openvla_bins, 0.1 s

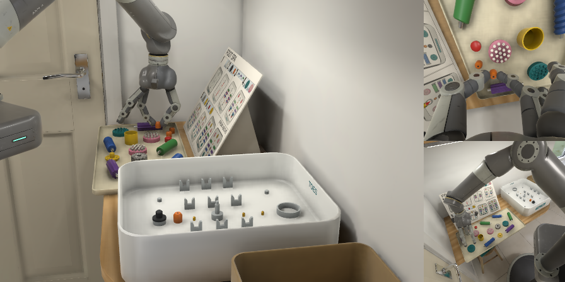R -169 -67 1611, -5 94 34, -100 -7 5, 12, tips 0 -21 176, 30 109 168, 0 15 178, -30 108 169. Base. Camera 539, 0 -94 -34

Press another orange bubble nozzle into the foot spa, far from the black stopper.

134 127 107 129 134 131 0 128 128 128 128 126 129 128 128 128 128 126 129 128 128 128
